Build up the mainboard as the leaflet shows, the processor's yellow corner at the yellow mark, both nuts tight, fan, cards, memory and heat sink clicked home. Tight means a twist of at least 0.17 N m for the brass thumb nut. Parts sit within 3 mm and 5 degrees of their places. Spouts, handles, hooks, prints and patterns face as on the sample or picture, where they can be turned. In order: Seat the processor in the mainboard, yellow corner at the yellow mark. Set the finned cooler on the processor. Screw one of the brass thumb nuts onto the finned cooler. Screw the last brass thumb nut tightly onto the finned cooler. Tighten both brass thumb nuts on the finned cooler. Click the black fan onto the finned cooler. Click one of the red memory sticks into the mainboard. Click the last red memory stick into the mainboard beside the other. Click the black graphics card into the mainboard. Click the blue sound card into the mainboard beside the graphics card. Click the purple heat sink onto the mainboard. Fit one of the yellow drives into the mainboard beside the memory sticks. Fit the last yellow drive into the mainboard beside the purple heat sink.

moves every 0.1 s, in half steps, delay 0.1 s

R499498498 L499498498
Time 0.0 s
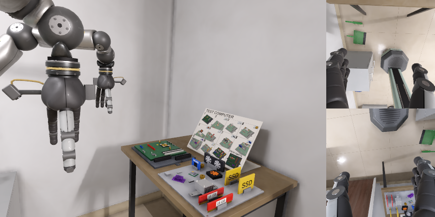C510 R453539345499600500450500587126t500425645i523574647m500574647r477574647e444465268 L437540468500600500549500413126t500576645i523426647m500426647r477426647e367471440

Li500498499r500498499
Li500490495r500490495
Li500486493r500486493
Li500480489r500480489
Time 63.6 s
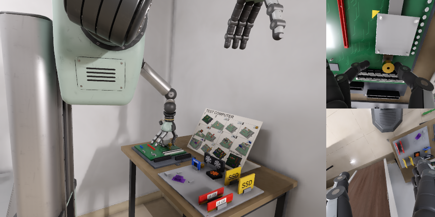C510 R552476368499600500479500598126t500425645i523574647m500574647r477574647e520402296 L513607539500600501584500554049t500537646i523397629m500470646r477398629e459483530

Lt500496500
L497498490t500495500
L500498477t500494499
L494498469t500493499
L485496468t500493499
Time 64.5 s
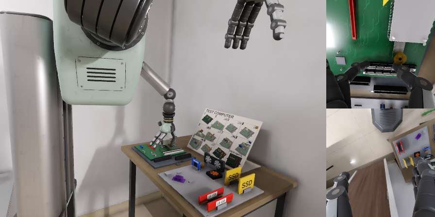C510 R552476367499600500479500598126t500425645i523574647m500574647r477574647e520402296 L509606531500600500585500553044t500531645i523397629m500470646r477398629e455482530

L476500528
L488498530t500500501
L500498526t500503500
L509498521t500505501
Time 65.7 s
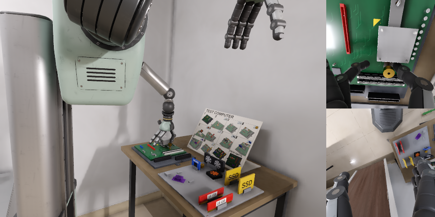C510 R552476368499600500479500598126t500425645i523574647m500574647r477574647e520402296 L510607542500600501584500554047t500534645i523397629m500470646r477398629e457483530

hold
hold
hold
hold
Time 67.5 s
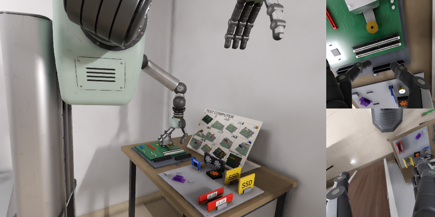C510 R552476368499600500479500598126t500425645i523574647m500574647r477574647e520402297 L528597522500600500599500511034t500527645i523397629m500476646r477398629e468482529

L550506441500536500500t500491498i500501501m500512497r500501501
L549506439500536500500t500502501i500499499m500494502r500499499
L550506441500536500500i500497497
L549508442502538499500i500498498r500497497
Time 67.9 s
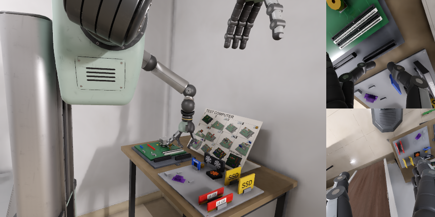C510 R552476368499600500479500598126t500425645i523574647m500574647r477574647e520402296 L539599509500600500599500484027t500524645i523399631m500479646r477400631e481485525

L549510442502538499500i500498498
L549510442500536500500i500497497
L547512443500534500500t500501500
L545518444500534500500
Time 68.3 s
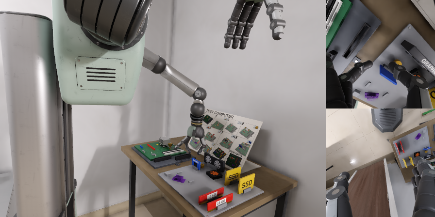C510 R552476368499600500479500598126t500425645i523574647m500574647r477574647e520402296 L550602497500600501590500457032t500525645i523400631m500476647r477399631e494488520

L539522452500530500500
L525522468499520498500
L512522483499510498500
L501514494
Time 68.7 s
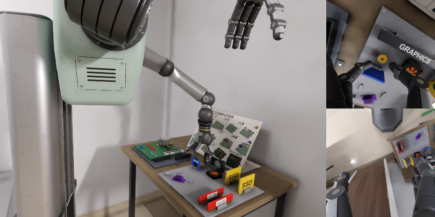C510 R552476367499600500479500598126t500425645i523574647m500574647r477574647e520402296 L557607490500600500582500443032t500526645i523400631m500476647r477399631e502491514

L499502498502500499500
hold
L499498498
hold
hold
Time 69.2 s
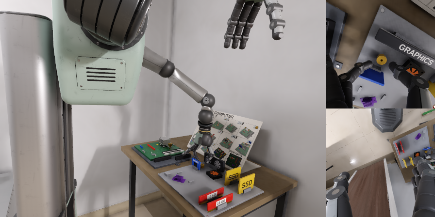C510 R552476368499600500479500598126t500425645i523574647m500574647r477574647e520402296 L557608490500600501582500443032t500526645i523400631m500476647r477399631e503492514

hold
L499498498
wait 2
L499504498
L499512498
L499520498498502501500
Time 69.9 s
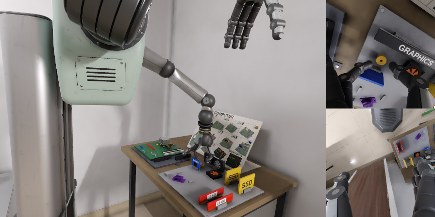C510 R552476367499600500479500598126t500425645i523574647m500574647r477574647e520402296 L557609490500600501582500443032t500526645i523400631m500476647r477399631e503493513

L499524498
L499520498
L499514498t500498500i500498498m500502500r500498498
L499506498t500495500m500505500
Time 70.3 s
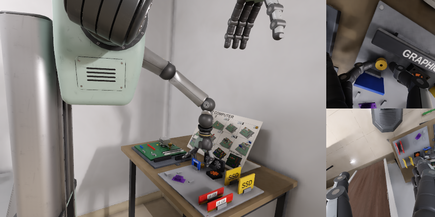C510 R552476368499600500479500598126t500425645i523574647m500574647r477574647e520402296 L557614490500600500582500442032t500526645i523400631m500476647r477399631e504495512

Lt500491500m500505500
L499498498500502500500t500495500m500505500
Lt500495500m500505500
Lt500499500m500505500
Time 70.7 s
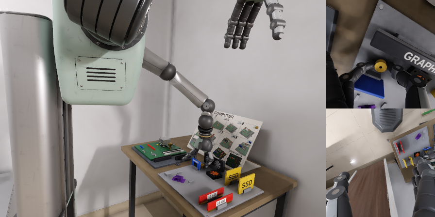C510 R552476367499600500479500598126t500425645i523574647m500574647r477574647e520402296 L557615490500600500581500441022t500520645i523400632m500481647r477400632e504495511

Lt500496499m500505498r500498498
L499496498t500492497i500501500m500511495r500501500e503494498
L497486500t500488495i500504503m500516493r500504503e503488500
L496474501502498499500i500506505m500515494r500506504
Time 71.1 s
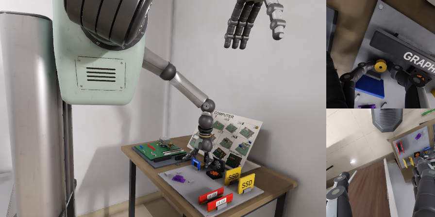C510 R552476368499600500479500598126t500425645i523574647m500574647r477574647e520402296 L557614490500600500581500441019t500519645i523402634m500483646r477403634e504494512

L485466517502488499500i500505503r500505503
L473464534500476500500i500503502m500515494r500502502
L462468545500470500500i500502502
L456472552499466498500i500506504r500499499
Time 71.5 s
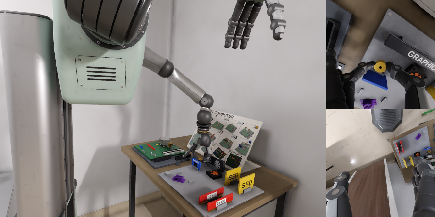C510 R552476367499600500479500598126t500425645i523574647m500574647r477574647e520402296 L554607495500600501588500452018t500518644i523409639m500483646r477411640e497490518

L457476556499464498500i500504503
L457480556500464500500i500501501r500502501
L457482556500462500500r500504502
L456484554500462500500
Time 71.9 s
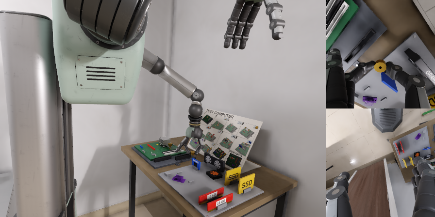C510 R552476368499600500479500598126t500425645i523574647m500574647r477574647e520402296 L544603507501600500597499477018t500518644i523414642m500483646r477412640e484487524

L456484554498464501500r500505502
L456484554500464500500r500505502
L456484554501464502500r500505502
L455484556501462502500r500505502
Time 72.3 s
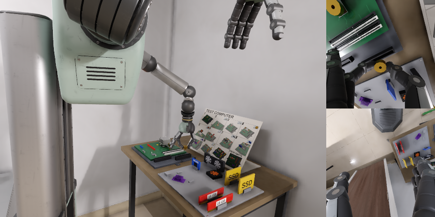C510 R552476368499600500479500598126t500425645i523574647m500574647r477574647e520402296 L535600520501600500600499505018t500518644i523413641m500483646r477418643e473485528

L458484553500464500500
L458484553500464500500
L456484554500464500500
L456484554500464500500
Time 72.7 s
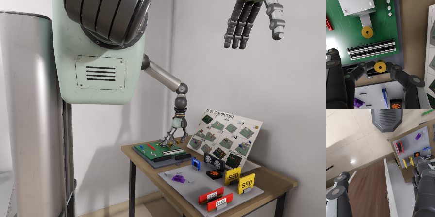C510 R552476368499600500479500598126t500425645i523574647m500574647r477574647e520402296 L526597532500600500595500533018t500518644i523413641m500483646r477422645e464482529

L456484554500462500500
L458484553502462499500
L456486554502464499500
L458486553500466500500
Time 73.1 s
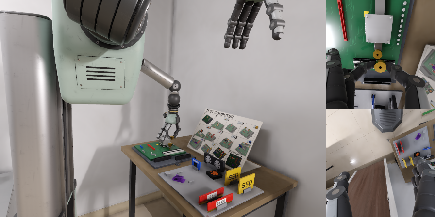C510 R552476368499600500479500598126t500425645i523574647m500574647r477574647e520402296 L516594544501600500581499558018t500518644i523413641m500483646r477422645e455480530

L458488553500464500500
L459492552500464500500
L458500553500464500500
L458508553500464500500
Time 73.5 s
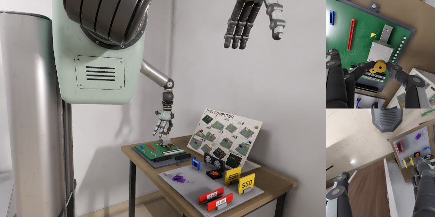C510 R552476368499600500479500598126t500425645i523574647m500574647r477574647e520402296 L507593557501600500562500578018t500518644i523413641m500483646r477422645e451479530

L463524547500468500500
L468540537503474500500
L482540522503486500500
L492530506
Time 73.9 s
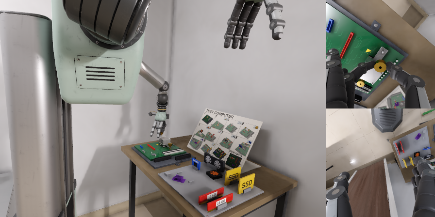C510 R552476368499600500479500598126t500425645i523574647m500574647r477574647e520402296 L500599567500600501544499590018t500518644i523413641m500483646r477422645e453482530

L498514497500500500500
hold
hold
hold
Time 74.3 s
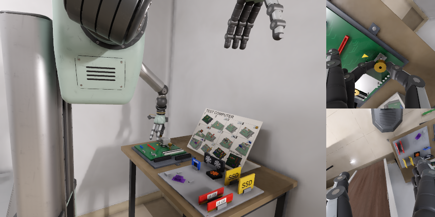C510 R552476368499600500479500598126t500425645i523574647m500574647r477574647e520402296 L499603567500600500543500590018t500518644i523413641m500483646r477422645e454483530

hold
hold
L502498499
L500500500
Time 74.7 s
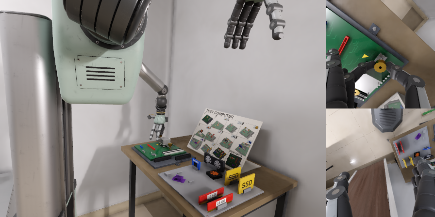C510 R552476368499600500479500598126t500425645i523574647m500574647r477574647e520402296 L500603567500600501543499590018t500518644i523413641m500483646r477422645e454483530

L500502500
L499504498
L499506498
L499506498
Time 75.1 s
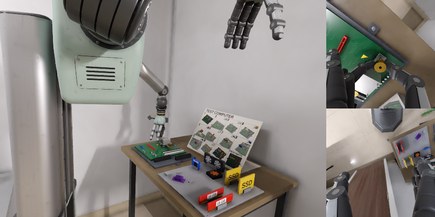C510 R552476368499600500479500598126t500425645i523574647m500574647r477574647e520402296 L500604567500600500543500590018t500518644i523413641m500483646r477422645e455484530

L500506497e513502500
L498506497e513498500
L499506498e512500499
L499506498e509506498
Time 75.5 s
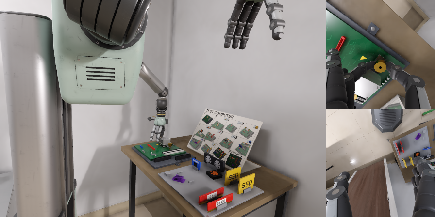C510 R552476368499600500479500598126t500425645i523574647m500574647r477574647e520402296 L500606567500600500543500590018t500518644i523413641m500483646r477422645e457483530

L498504497
L498502497
L499498498
hold
hold
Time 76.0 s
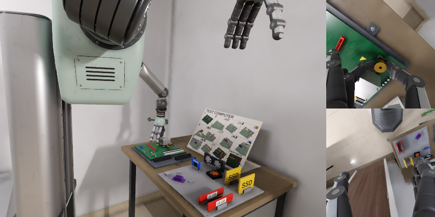C510 R552476368499600500479500598126t500425645i523574647m500574647r477574647e520402296 L500607567500600500543500590018t500518644i523413641m500483646r477422645e458484530

hold
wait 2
L500498497500534500500
L500498497500566500500t500492498i500499499m500512496
L499498498500574500500t500497499m500504499
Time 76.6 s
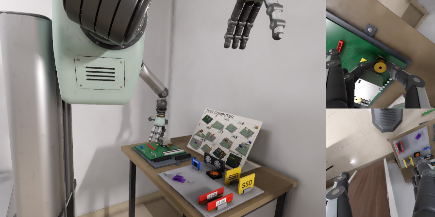C510 R552476368499600500479500598126t500425645i523574647m500574647r477574647e520402296 L500607567500600500564500577018t500518644i523413641m500482646r477422645e458484530

L498498497502564499500t500501500i500499500m500499500
L498498497502540499500i500498499
L498498497500514500500t500501500
L495498494t500501500m500499500
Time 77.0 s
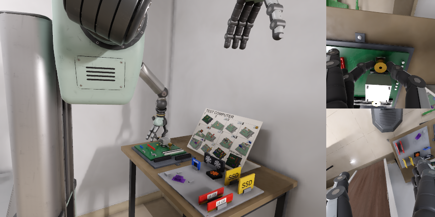C510 R552476368499600500479500598126t500425645i523574647m500574647r477574647e520402296 L500607567500600500584500554022t500520645i523413641m500481646r477422645e458484530

L490498487500500500500t500503500i500499499m500497500r500498499
L485498474t500507500i500495496m500493500r500491496
L479498460t500511499i500491493m500490500r500486493
L477498460t500510499i500491493r500486492
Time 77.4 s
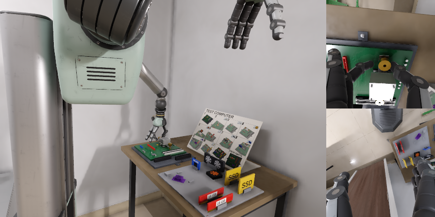C510 R552476368499600500479500598126t500425645i523574647m500574647r477574647e520402296 L498607563501600501584499554038t500531645i523413641m500475646r477415641e454482530

L473498468i500486489r500487491
L469498476m500497500r500489491
L466498486t500497499r500491493
L467498503t500495499i500494495
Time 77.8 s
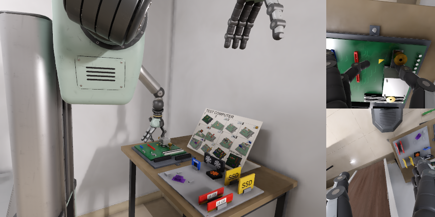C510 R552476367499600500479500598126t500425645i523574647m500574647r477574647e520402296 L493607558501600500585499553051t500539645i523403634m500470646r477401631e448480530

L469498522t500494499i500494495
L471498535t500494500
L476498544t500496500
L496500544t500502502
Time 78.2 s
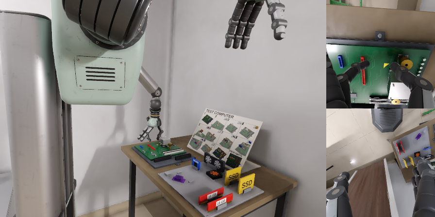C510 R552476367499600500479500598126t500425645i523574647m500574647r477574647e520402296 L489606562500600500585500553040t500528643i523398630m500470646r477398629e447480530

L515502532t500504502
L524500522t500506502
L531498511t500507502
L531496491t500506501
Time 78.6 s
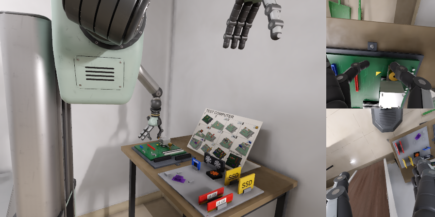C510 R552476368499600500479500598126t500425645i523574647m500574647r477574647e520402297 L493607568500600500584500554043t500531645i523397629m500470646r477398629e452482530

L523494474t500505501
L514496466
L504498466
L492498471t500497499
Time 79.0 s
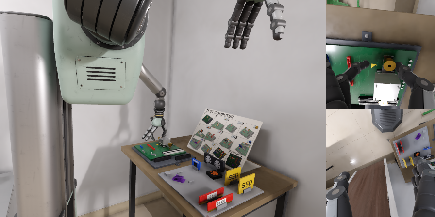C510 R552476367499600500479500598126t500425645i523574647m500574647r477574647e520402296 L497607562500600500584499554050t500538646i523397629m500470646r477398629e453482530

L483498475t500496499
L473498478t500494499
L465498484t500493499
L467498503t500492499
